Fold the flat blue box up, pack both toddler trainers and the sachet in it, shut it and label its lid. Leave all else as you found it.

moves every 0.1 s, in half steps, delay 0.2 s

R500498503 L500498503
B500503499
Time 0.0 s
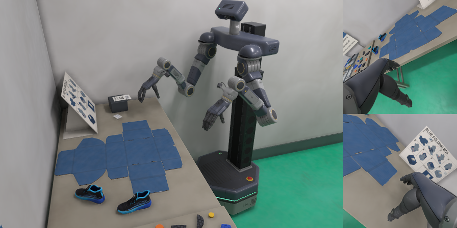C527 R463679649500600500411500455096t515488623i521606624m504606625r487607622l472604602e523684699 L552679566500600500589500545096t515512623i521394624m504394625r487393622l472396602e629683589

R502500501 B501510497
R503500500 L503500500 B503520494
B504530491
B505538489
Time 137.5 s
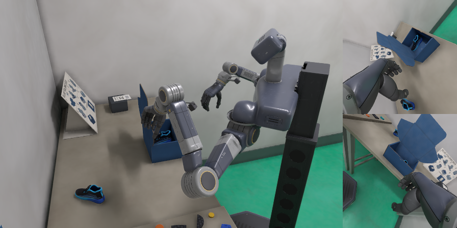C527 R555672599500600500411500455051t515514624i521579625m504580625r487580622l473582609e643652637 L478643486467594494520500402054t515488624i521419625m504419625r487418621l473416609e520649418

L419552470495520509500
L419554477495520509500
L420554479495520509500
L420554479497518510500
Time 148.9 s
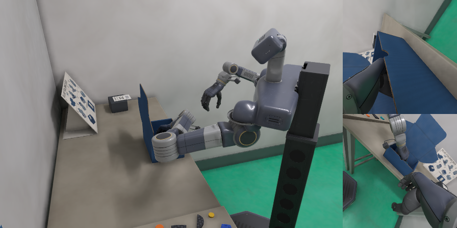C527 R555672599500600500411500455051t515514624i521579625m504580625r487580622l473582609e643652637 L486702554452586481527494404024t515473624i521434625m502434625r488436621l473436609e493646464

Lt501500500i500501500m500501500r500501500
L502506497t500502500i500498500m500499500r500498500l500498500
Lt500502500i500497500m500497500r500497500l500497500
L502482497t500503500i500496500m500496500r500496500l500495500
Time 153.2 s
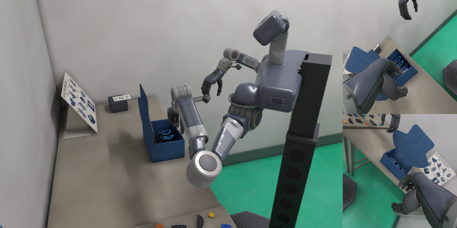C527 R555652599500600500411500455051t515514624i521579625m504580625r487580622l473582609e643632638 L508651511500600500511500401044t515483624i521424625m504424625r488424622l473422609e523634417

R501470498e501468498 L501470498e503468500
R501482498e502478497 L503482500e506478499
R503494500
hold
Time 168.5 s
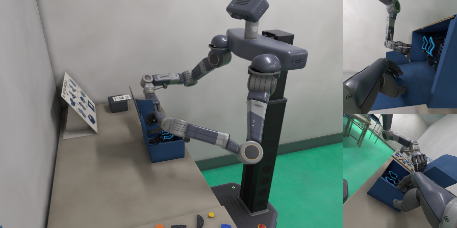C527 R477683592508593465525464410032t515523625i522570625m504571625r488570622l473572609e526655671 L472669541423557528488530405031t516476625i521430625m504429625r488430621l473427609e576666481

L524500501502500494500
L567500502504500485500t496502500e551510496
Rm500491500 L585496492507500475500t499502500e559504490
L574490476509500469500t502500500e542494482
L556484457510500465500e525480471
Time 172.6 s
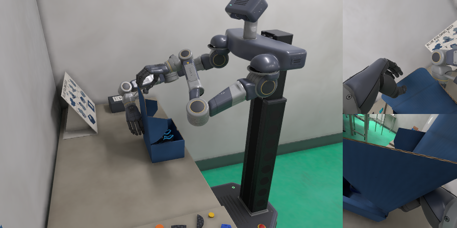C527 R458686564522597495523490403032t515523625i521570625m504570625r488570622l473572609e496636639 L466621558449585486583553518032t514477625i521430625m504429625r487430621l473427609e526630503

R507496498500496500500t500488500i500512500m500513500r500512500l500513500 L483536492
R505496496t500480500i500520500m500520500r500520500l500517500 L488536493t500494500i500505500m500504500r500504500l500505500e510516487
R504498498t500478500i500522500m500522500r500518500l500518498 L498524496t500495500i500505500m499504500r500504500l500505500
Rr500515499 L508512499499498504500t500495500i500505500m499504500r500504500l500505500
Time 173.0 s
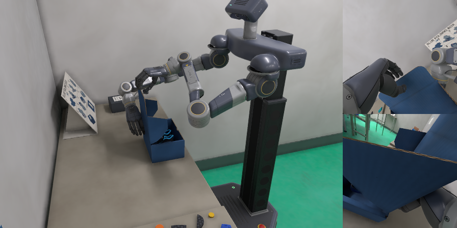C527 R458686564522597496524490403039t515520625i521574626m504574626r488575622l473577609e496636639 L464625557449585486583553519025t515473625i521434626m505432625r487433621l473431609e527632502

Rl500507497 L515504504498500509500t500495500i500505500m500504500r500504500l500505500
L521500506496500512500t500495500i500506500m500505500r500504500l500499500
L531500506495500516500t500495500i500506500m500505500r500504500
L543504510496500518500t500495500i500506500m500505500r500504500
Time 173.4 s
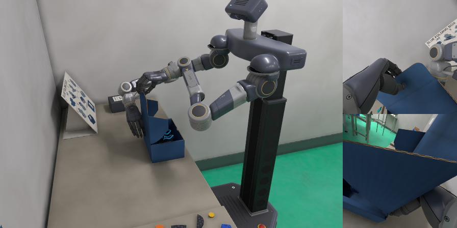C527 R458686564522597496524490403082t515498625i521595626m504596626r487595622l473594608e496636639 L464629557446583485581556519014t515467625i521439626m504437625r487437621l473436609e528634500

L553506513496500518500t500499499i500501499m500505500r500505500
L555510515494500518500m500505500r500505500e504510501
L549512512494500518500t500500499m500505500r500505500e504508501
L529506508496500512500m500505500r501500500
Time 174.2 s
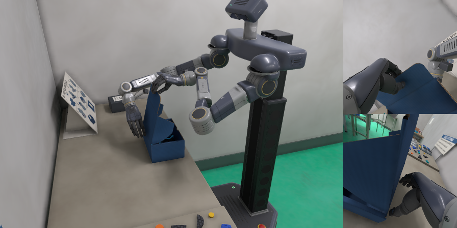C527 R458686564522597496524490403083t514498625i521596626m504596626r487596621l473595607e496636639 L478630561429568481566573515004t515464624i521444625m504446626r488444622l473434609e530639500

R506498499 L514508501495498514500t503479491i499511495m501507496r500505498
L525516504492498527500i499512495l500501500
R506498499 L531520506491500531500m500508496r501505498e514524495
R504498498502500501500 L529526505493500532500l500501500e522538497
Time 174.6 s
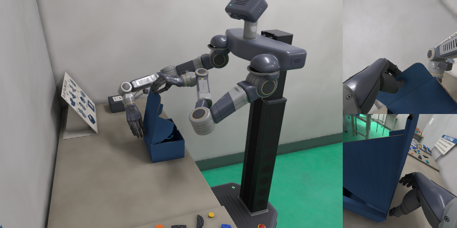C527 R458686564522597496524490403083t514498625i521596626m504596626r487596621l473595607e496636639 L479631561427565479563576514000t515459623i521445624m504446625r487445622l472435609e531639500

R500496497509496505500 L523530503493498532500l500501500e528544496
R499492494518492506500 L519534502491498531500e531544496
R501490493522494507500 L514536501493500522500e526536495
R502490494521500506500 L508532499496500515500e521528496
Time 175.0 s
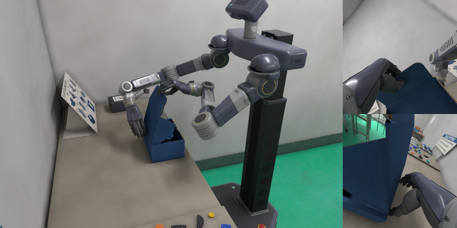C527 R459686564521598499526493404083t514498625i521596626m504596626r487596621l473595607e496635638 L485634563413543476543590509000t515459623i520445624m504446625r487444622l472436609e534646500

R504492495518502506500 L506528499496498512500e520524498
R502492497518502506500 L507528501496498512500e521524499
R505490496522504507500 L513536503496500515500e528532499
R508488493524508508500 L516546502496500515500e536540500
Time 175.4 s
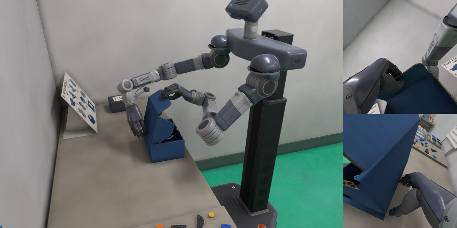C527 R459684563516598514527510404083t514498625i521596626m504596626r487596621l473595607e493629635 L488639564408529474529596504000t515459623i520446624m504446625r488446621l472436609e539652500

R508488493524510508500 L514552501497500513500e539540502
R506490495524508506500 L510548500497500510500e537536501
R504494495515504504500 L506532499t502480491m501506497r500501500l500501500e524522501
R501498498504502501500
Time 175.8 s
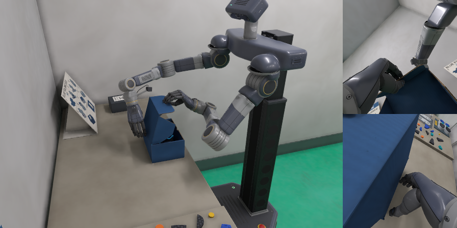C527 R459682563512594531521528406083t514498625i521596626m504596626r487596621l473595607e492624631 L491647565405518474518598502000t516460623i520447624m504447624r488448620l472437609e546660500

hold
hold
hold
hold
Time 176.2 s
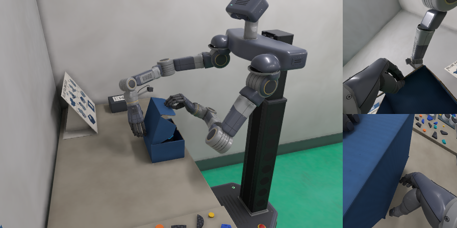C527 R460681563511592536518534408083t515498625i521596626m504596626r487596621l473595607e491622629 L492650565405514473515599500000t516460623i520446624m504445624r488447621l472437609e549662500

R505494496513504503500 L498512499t500489496i500506498m500504499e510508500
R506490492525510504500 L501518498t499500500i500501500m500501500r500501500e520516500
R506490489529514505500 L501522498t500501500i500499500m500499500r500498500l500498500e523518500
R507492491528516504500 L501522498502500494500t500502500i500498500m500498500r500497500l500497500e523518500
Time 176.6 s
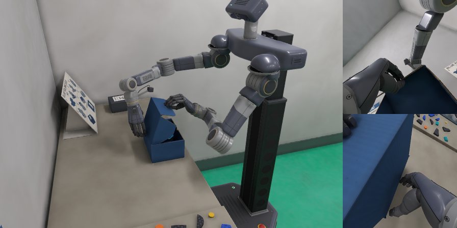C527 R460680562511590542516540410083t515498625i520596626m504596626r487596621l473595607e491621628 L492651565405514473514599500001t516461624i520446624m504445625r488447621l472437609e549663500

R506490492528520504500 L504522498502500491500t500502499i500497500m500497500r500496500l500495500e524518501
R508492493527524501500 L506520499502500491500t500507499i500492500m500493499r500488501l500492500e526518502
R509494495520522500500 L506518499502498494500t500518499i500482499m500486499r500486500l500487500e525516504
R508496496514518501500 L506514499502498494500t500525500i500477499m501481498r500476500l499479500e522514504
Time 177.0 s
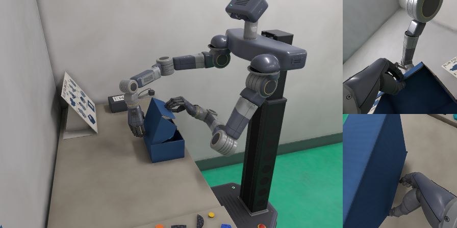C527 R461678561517579559503559419083t515498625i521596626m504596626r487596621l473595607e491616618 L493655565405518474518598501010t516465624i520440625m504439626r488443621l472434609e554667501

R504496498512516501500 L504510501502500494500i500471498m501476498r500481500l500483500e514508501
R504498498510514500500 L504510501502500494500i500477498m501480498r500486500l501492500e508506499
R504500501500512500500 L509514502502500491500i500489499m500487498r500491500
R508500503490510503500t503500500 L513518503503500487500t500501501i500505502m500500501l501501500
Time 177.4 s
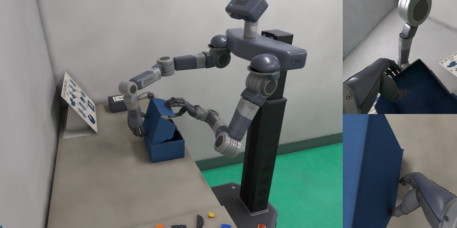C527 R463677560525572564492568427083t513498625i521596626m504596626r487596621l473595607e492615611 L494658565406522474522598503061t516489624i521412624m504414624r488418622l471412609e559670502

R509502507486510505500 L516520505504500485500i500511502m499507502
R508504509486510505500t505501500 L518520506505500484500m499509502r500502500
R508506509484510505500t506502500 L519524505506500482500i501508501m499507501r500502500
R508506509484510505500t507502500 L518528504506500482500i501506501m500506501r500503500
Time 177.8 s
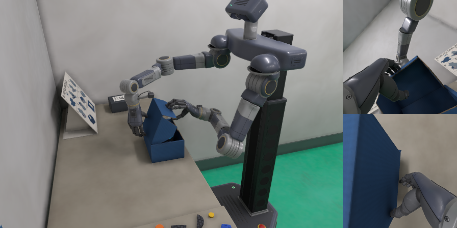C527 R463677561529577558485563424085t511496624i521596626m504596626r487596621l473595607e491615616 L497662566408531474531595505065t515491625i520411625m504411625r488411622l473413609e561672502

R508506509486512505500t507503500 L515530504505500481500
R509508507489512507500t507504501 L516528505504500482500i500503500r500502500
R509508505489510507500 L516528505505500484500i500501500
R509506505489510507500 L513528503504498485500
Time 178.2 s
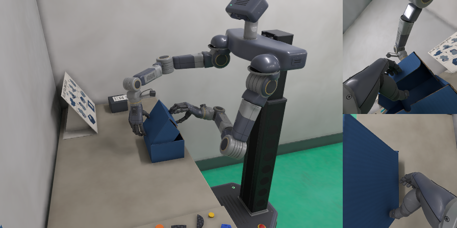C527 R464678561530583548476555420085t514496624i521596626m504596626r487596621l473595607e490617625 L502669567413544476543590509058t515491625i521418626m504417625r488414622l473413609e565674503

R509504505491508508500t506505501e501498531 L510526500503498487500i500499500
R509504502492506507500t506505501e502498524 L507522501503500490500i500498500m500498500
Rt506505501 L503512500i500497500
Lm500498500
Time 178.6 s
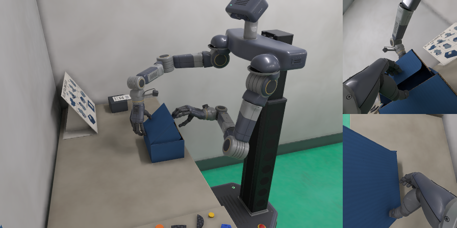C527 R465679562528587542469549419085t515496624i521596626m504596626r487596621l473595607e491617632 L505675568418553477552585511057t515491625i521419626m504418626r488415621l473413609e568676505

Rt506505501 Li500497500
R506502499499500502500 Li500496500
Lm500499500
hold
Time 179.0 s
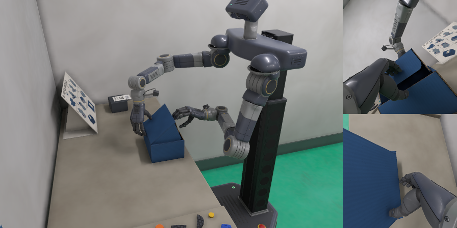C527 R465679562528587540468548418084t515497624i521596626m504596626r487596621l473596607e491617633 L505676568419554478553584511058t515491625i521418625m504416626r488415621l473413609e569675505

Rt506505501 L500500497i501496500m500499500
R507504498496504505500 L501508498500500497500
R508504499495506506500 L501518498501500496500i501496500
R510504500492508507500 L500522500
R509506502492508507500t506506502 L500522500i500497500
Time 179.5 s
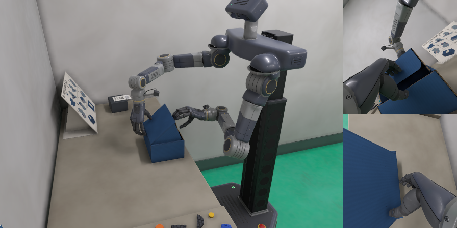C527 R466679562527588540467547418084t515497624i521596626m504596626r487596621l473596607e491617634 L506677568419555478554584511060t515491625i521416625m504415626r488415621l473413609e569676505

R510506500494506508500t506505501 L503522500
R510506500494506508500 L503522500
R510504500492506507500 L503522500
R510504500492506507500 L507522501
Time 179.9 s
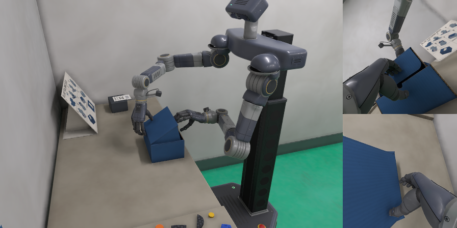C527 R466679562524590535461542418083t515498625i521596626m504596626r487596621l473596607e491618638 L507682569420556478555583512060t515491625i521415625m504415626r488415621l473413609e570676505

R507504501495506506500 L507518501
R506504499496504505500 L506512499
Rt505502501
hold
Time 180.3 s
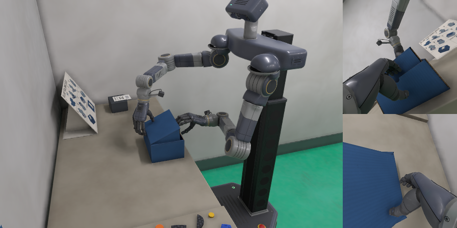C527 R467680562521593531456537419081t516500625i521596626m504596626r487596621l473596607e492619642 L508687569420556478555583512060t515491625i521415625m504415626r488415621l473413609e571676505

Rt504502500
Rt503501500
R504502501 L501496498
L518478504501498496500
Rt502501500 L532456507503500490500
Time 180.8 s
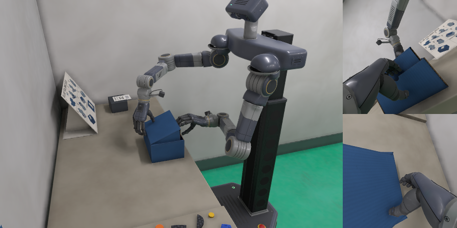C527 R467680562521593530455536418082t516499625i521596626m504596626r487596621l473596607e492619642 L509687569420556478555583512060t515491625i521415625m504415626r488415621l473413609e571676505

Rt502500500 L526440505505502481500
L514434501507500475500i500501500
Rt502500500 L503436500508500473500i500502500e547522531
L498444499507502475500i500503500e549522541
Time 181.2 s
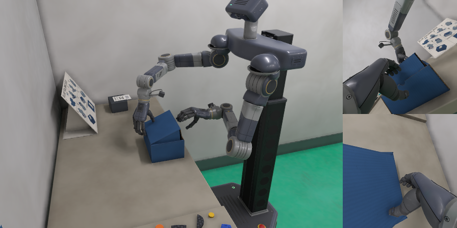C527 R467680562521593530455536419082t516499625i521596626m504596626r487596621l473596607e492619642 L513678570427565480564576514061t515491625i521413625m504415626r488415621l473413609e572677506

Rt501500500 L481458492506502476500e519512538
L455476486507502475500e473498522
L445500485507500478500e459492507
Rt501499500 L453522486506500482500e480494497
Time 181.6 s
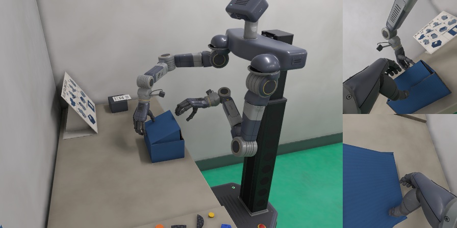C527 R468680562521593530455536419082t516499625i521596626m504596626r487596621l473596607e492619643 L511668569442580484578560516060t515491625i521416625m504415626r488415621l473413609e580681514

L475534490504500488500
Rt499500500 L500532497503500492500
R502488507 L515532504503500492500
R495468514t499500500 L515534504502500491500
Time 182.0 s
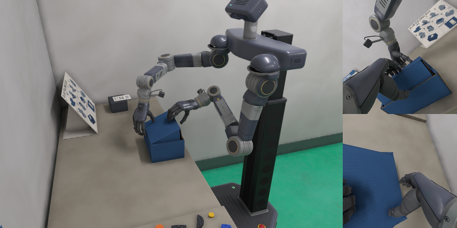C527 R467680562521593530455536419084t517497624i521596626m504596626r487596621l473596607e492619643 L503673567453587488585549518060t515491625i521416625m504415625r488415621l473413609e576680515

R488456519t499500500 L510536503502500491500m500501500
R487454520t499500500e500474513 L510536503502500491500
R490454520e500472510 L509530502502500494500m500502499
R491454518e501478511 L504520501
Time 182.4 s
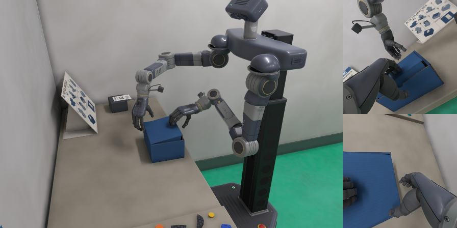C527 R466674565521593529455536418084t516497624i521596626m504596626r487596621l473596607e493617645 L506681568459590489588543519061t515491625i521415625m504414626r488415621l473413609e582682516

R493466515e501486506 L503516500m500503499
R498486506e499494502 L503518500e519504505
R500496500 L503512500e510502503
Lm501503501e502500501
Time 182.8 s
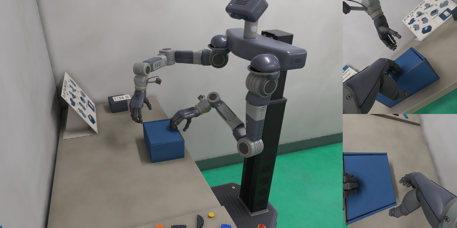C527 R463665569521593529455536418084t515497624i521596626m504596626r487596621l473596607e493612648 L506686568460591490589541519060t515491625i521415625m504415625r488415621l473413609e588682517

hold
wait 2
Ri500501500m500498500
Rt500497500i499503500m500483496r500491500l500499501 Lm500504501
Rt500494499i497507499m501463482r501463490l502478504
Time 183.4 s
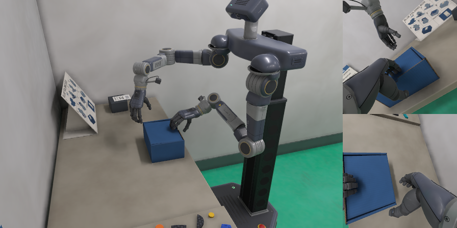C527 R463665569520593530455536418084t515497624i521596626m504596626r487596621l473596607e493612647 L506686568459591490589542519060t515491625i521415625m504415625r488415621l473413609e590683518

Rt500492499i495508499m502453460r502447466l506450490
Rt500493499m502466455r502456451l507445464
Rr501481458l504466453
Ri499501500r501496479l501491464
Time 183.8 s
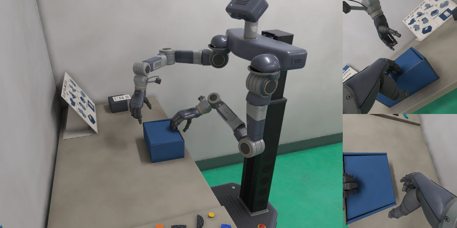C527 R463665569521593530455536418074t515492624i518603625m505559607r488560611l475572610e493612647 L506686568459591490589542519060t515491625i521416625m504415625r488415621l473413609e590683518

Rm500499496r501499495l499503485 Lm500504501
Ri500499500r501499496l500502494 Li500501500r500501500
R498500526495504506500t500509501i500490501m500500499 L501498498t500492500i500509500m500510500r500509500l500509500
R490504568488508516500t500516501i500483501 L501482498t500489500i500512500m500512500r500512500l500511500
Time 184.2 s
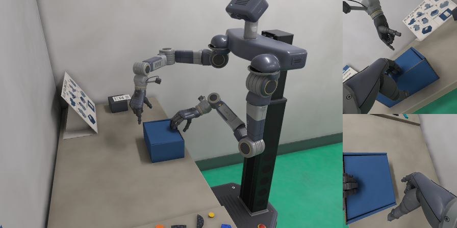C527 R463665569521593530455536418072t515488623i515605624m506544576r490540570l479538563e493612647 L506686568459591490589542519060t515491625i521416625m504415625r488415621l473413609e590683518

R484506596483512522500t500515501i500485501e552522612 L496458492i500512500m500513499r500512500l500510500
R483506603483512525500t500512500i500487500e567524613 L491434483i500505500m500506500r500505500l500503500
R486506603483512525500t500513500i500487500e577530603 L476434459t499497500i500503500m500504500r500504500l500504500
R487506599483512525500t500514500i500488500e586536592 L457450431t499496500
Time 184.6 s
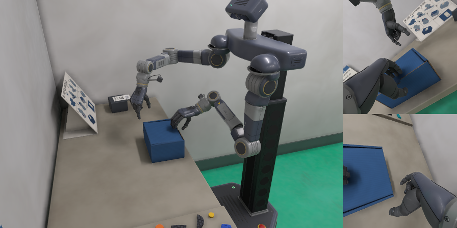C527 R460667581512597521447524419050t516502624i515590625m506544575r490540567l479539560e500615663 L506682568460591490589541519040t516482625i521427625m504426625r488426622l473423609e583682516

R486506596483512525500t500512500i500488500e594540581 L462472438t500497499i500503500
R484508596483512525500t500510500i500495500e598546566 L485488471t501490498i500506499m500503499
R484508599483512525500t500508500i500495500e602552551 Lt500499500i500501500m500501500
R485508600483512525500t500498500i500498500e602550539 Li500499500
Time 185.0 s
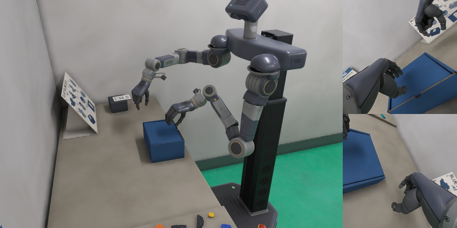C527 R457668601496600509438505422031t515515624i515577625m506544575r490540566l479539560e519622684 L499671557460591490589541520033t515478625i521429625m504430625r488429622l472427610e577680512

R485508600484512523500t501508498i501487497m500500498r500501498l500500499e599548526 L503500500
R485508597484512523500t500503500i500498500m500500499r500501500l500499500e593552511 Lm500499500
R484508596482512524500t500511498i500492498m500500499r500500499l500500499e585556498
R484510596483512525500t501519495i502485495m500500497r500500497l500500497e575558488
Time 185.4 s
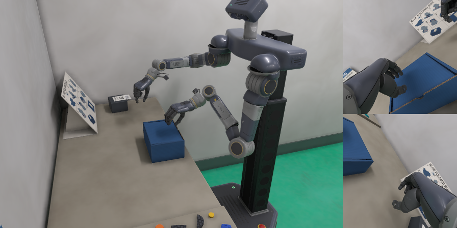C527 R451670625475597496432480430020t515521624i516569625m506544574r490540566l479539560e542633693 L498671556460591490589541519030t515476625i521431625m504431625r488430622l472427609e577680512

R482510598483512525500t500503500i500498500m500500501r499500500l501500500e561562477
R484508599483512525500t499493502i498508503l500500501e547566466
R485508597483512525500i498513504m500500502r500500502e533564457
R485510595485512526500m500500501r500500501l500500501e516558454
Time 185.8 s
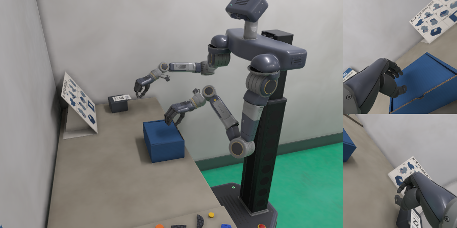C527 R447672647457589486431458441000t516537621i517556622m506544572r490540564l479539558e559646691 L498671556460591490589541519031t515476625i521431625m504430625r488430622l472427609e577680512

R485512595485512526500e500550457
R484512596483512525500
R482516585483512525500
R484526569485512526500
